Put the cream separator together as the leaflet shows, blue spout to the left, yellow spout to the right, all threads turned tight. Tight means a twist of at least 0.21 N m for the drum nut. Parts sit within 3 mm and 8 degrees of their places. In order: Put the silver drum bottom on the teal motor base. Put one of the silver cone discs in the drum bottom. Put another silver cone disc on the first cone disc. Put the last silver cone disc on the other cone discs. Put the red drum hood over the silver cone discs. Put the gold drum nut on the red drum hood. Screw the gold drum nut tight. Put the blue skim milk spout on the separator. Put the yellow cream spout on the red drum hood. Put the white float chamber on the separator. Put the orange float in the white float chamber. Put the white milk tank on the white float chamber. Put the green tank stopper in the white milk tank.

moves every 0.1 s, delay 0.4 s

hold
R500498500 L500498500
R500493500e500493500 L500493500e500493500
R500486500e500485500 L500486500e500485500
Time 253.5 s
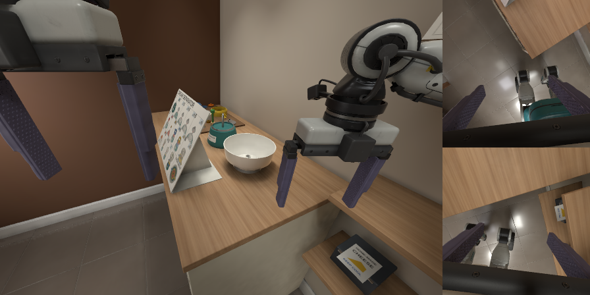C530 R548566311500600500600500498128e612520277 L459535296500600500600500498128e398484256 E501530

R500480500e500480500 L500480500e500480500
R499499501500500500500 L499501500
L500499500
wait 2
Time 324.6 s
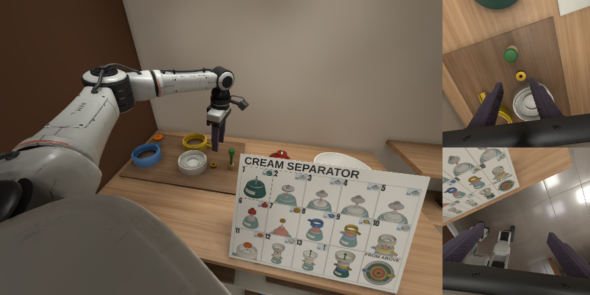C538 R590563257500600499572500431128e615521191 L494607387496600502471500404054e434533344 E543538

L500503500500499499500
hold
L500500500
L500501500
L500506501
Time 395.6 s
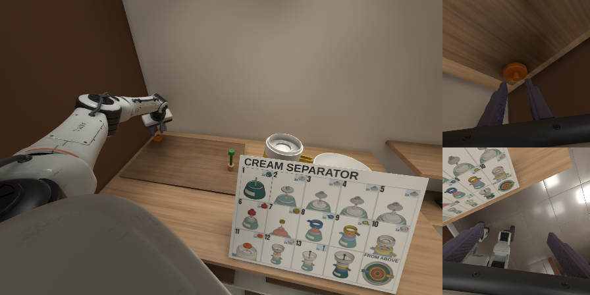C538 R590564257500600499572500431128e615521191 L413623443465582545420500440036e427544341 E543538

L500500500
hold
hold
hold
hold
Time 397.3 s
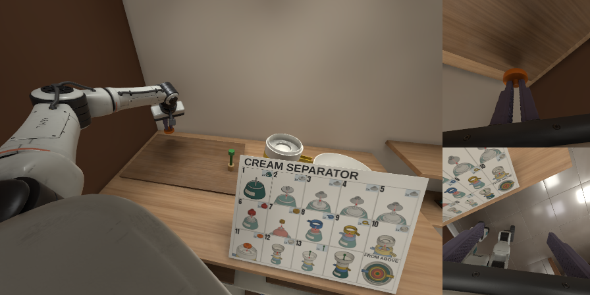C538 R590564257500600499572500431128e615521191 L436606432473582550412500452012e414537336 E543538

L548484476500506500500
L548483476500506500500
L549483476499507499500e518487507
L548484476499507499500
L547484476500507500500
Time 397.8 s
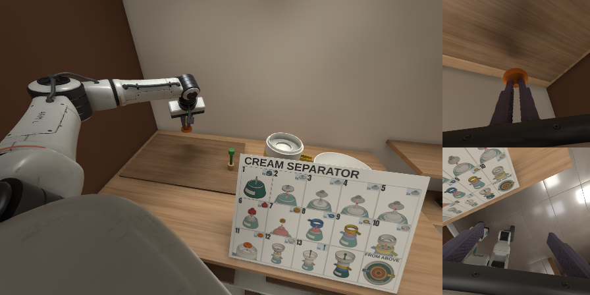C538 R590563257500600499572500431128e615520191 L462595418479582553407500464012e416533337 E543538

L548484476499507500500
L548484476499506500500
L548483476500506500500
L548483476500507500500
L547483476500507500500e531484502
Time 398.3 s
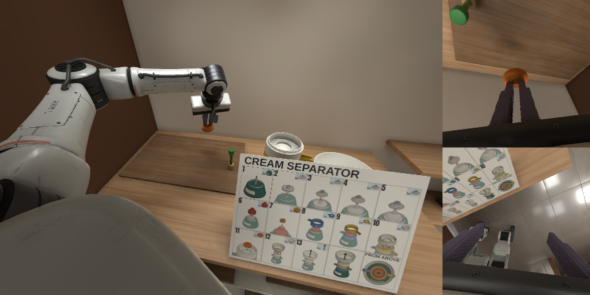C538 R590563257500600499572500431128e615520191 L489586405486582555403500476012e426527341 E543538

L547484476500507500500
L548483476500507499500
L548484476500507499500
L548485476500507500500
L549488476500508500500e537489493
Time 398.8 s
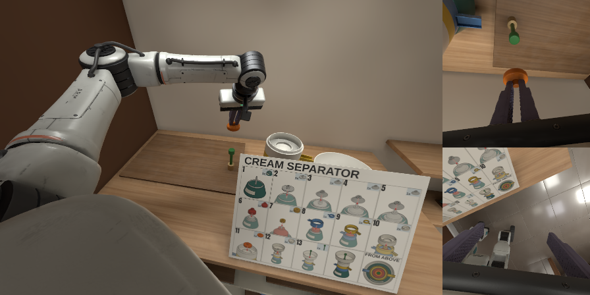C538 R590563257500600499572500431128e615520191 L515576391493582557401499488012e443521343 E543538

L549491475500509500500
L546499477500509499500
L541508479500508499500
L526514487500506499500
L512516494500504500500
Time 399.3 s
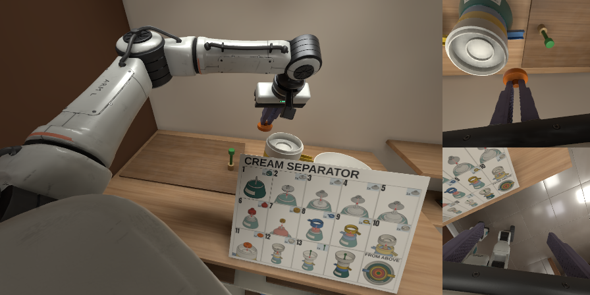C538 R590563257500600499572500431128e615520191 L542569377501582557400499502012e464515341 E543538

L504511498
hold
hold
hold
L499506501
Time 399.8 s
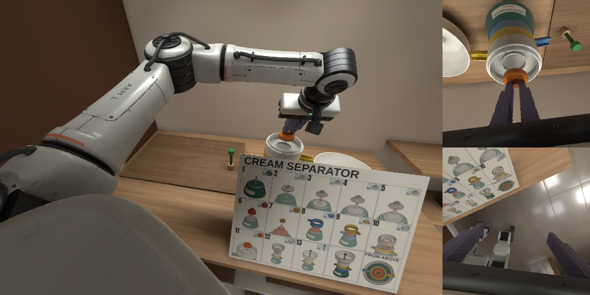C538 R590563257500600499572500431128e615520191 L557574369507582556401500513012e477516339 E543538

L499513501
L499518500
L499519500
L499516500e499503501
L499512500500500500520
L500506500
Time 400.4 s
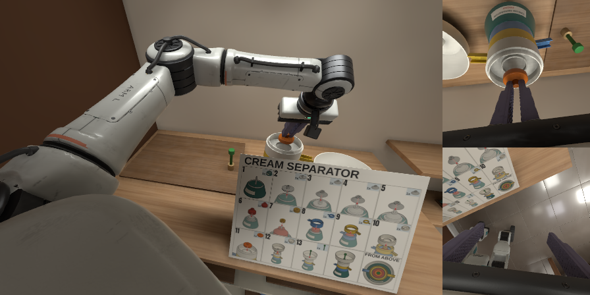C538 R590563257500600499572500431128e615520191 L557577369507582556401500514012e477518339 E543538

L500503500
L500501500
hold
hold
hold
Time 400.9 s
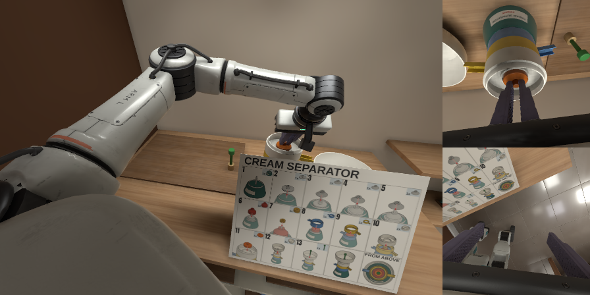C538 R590563257500600499572500431128e615520191 L557585369507582556401500514012e477520340 E543538

hold
L500490500
L500481500499498500500
L497479500496489500500
L494482499493479500500
L491485499490472499500
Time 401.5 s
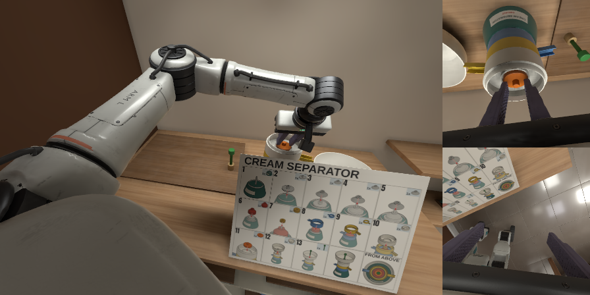C538 R590563257500600499572500431128e615520191 L556584369507582556401500514032e477521340 E543538

L488488500489469498500
L486492501490469497500
L486494501490469496500
L485496502490469494500e504499498
L483498503491469493500
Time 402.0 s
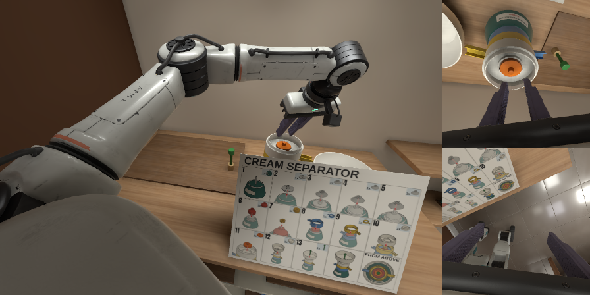C538 R590563257500600499572500431128e615520191 L553574369489590542404500473032e485517336 E543538

L483498504493469492500
L485500504493469492500
L487501504494469491500
L490503504495469490500
L491505503497471490500
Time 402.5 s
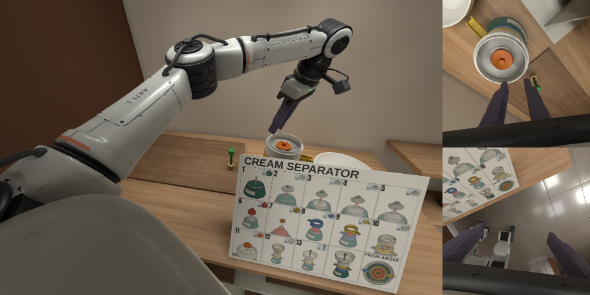C538 R590563257500600499572500431128e615521191 L545572370482597518431501427032e487518335 E543538

L492508503498475491500e473504510
L495508502499482493500
L499506501499488496500
L500503500499494498500
L501501500
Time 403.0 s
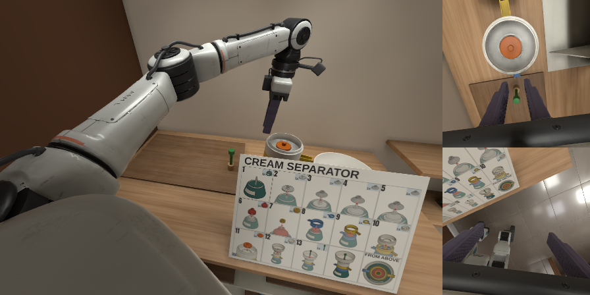C538 R590563257500600499572500431128e615521191 L539573372495600501482500402032e477521340 E543538

hold
L500500500
B500500499
B500500491
B500500477
R501500499 B500500461
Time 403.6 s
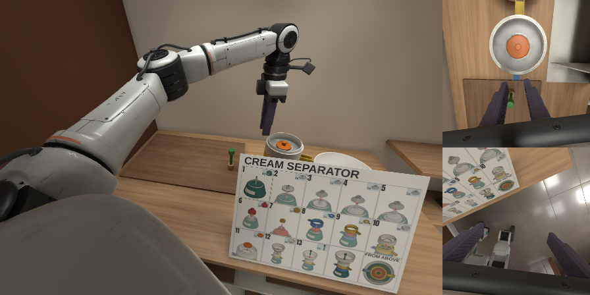C538 R590563257500600499572500431128e615520191 L538575373501600500497500400032e471522342 E543538

L502499499 B500500448
L502500499 B500500439
R500500499 L501500499 B500500434
B500500433
B500500435
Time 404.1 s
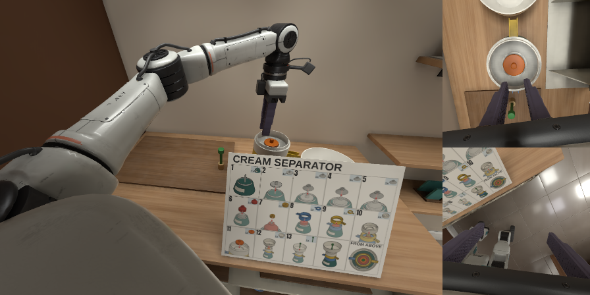C538 R590563257500600499572499431128e616520194 L538575373501600500497500400032e468522342 E543538

B500500442
B500500453
B500500466
R499500501 L499500501 B500500482
L499500501
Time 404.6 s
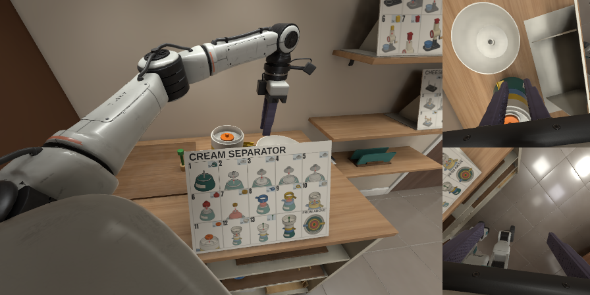C538 R590563257500600499572500431128e616521194 L538575373500600500497500400032e468522342 E543538

R499500502 L498500501
hold
hold
R501500499
hold
